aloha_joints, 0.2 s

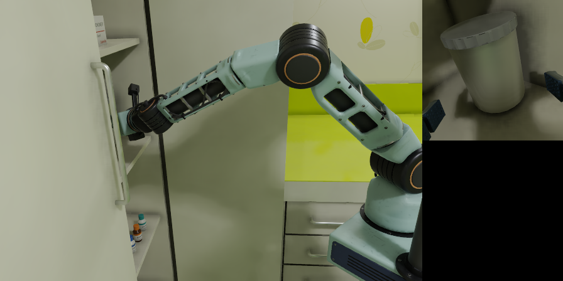R joints -65 42 -35 85 -87 23 121, 706 394 1241, 95 5 -31, 6 -100 1, 138. Torso joints 443. Camera -214 743 1559, 72 -58 -38, -64 -77 -4
[-1.143, 0.726, -0.603, 1.484, -1.521, 0.402, 2.113, 1.00, 0.443]

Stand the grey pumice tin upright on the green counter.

[-1.058, 0.797, -0.521, 1.306, -1.320, 0.500, 1.901, 1.00, 0.443]
